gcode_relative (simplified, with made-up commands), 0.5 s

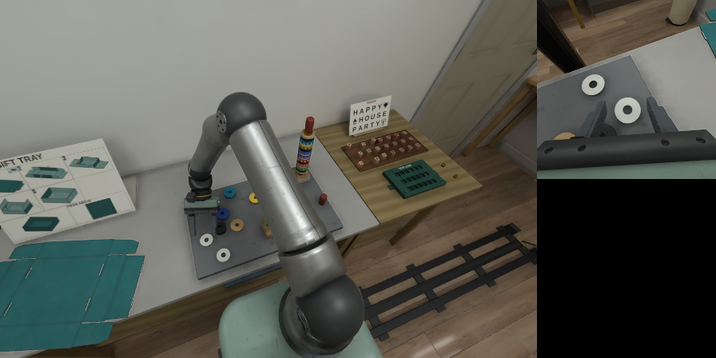R 403 224 73, -66 21 -72, 30 95 0, 59. Base. Head -19 52. Camera 3 125 817, 58 -20 -79, -33 -94 0

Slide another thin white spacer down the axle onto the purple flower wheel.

G91 G1 X-7.1 Y1.9 Z-28.4
